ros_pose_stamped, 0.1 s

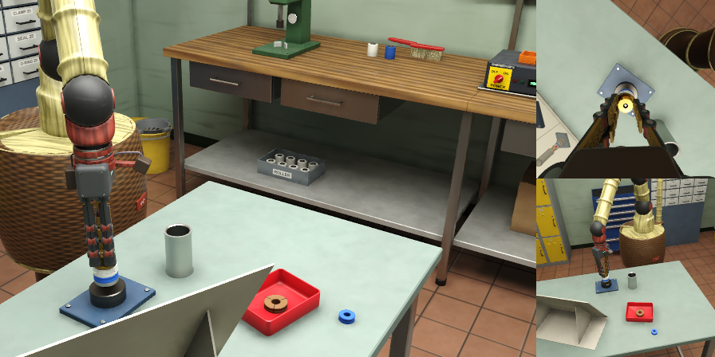R 329 -482 118, 1 -1 -100, -32 95 -1, 29. Camera 789 -1364 704, -17 89 -42, 98 19 2
pose: {position: {x: 0.3292, y: -0.4819, z: 0.1176}, orientation: {x: -0.160, y: 0.987, z: -0.004, w: 0.002}}
gripper: {position: 0.0288}

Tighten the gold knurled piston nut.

pose: {position: {x: 0.3292, y: -0.4823, z: 0.1177}, orientation: {x: 0.092, y: 0.996, z: -0.004, w: 0.000}}
gripper: {position: 0.0195}
